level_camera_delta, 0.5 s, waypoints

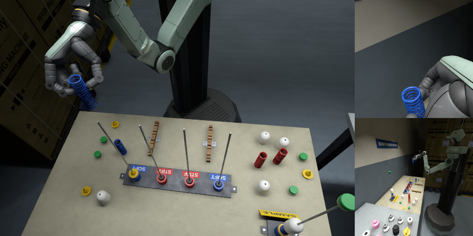R -256 389 344, 29 67 -68, -92 0 -39, 12, tips 23 34 129, 23 77 130, 8 54 76, -13 52 68. Base. Camera 888, -7 83 56, 100 8 0

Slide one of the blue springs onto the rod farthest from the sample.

R519515458500500499488t500505497i501493497m500500500r500500500 B500500500
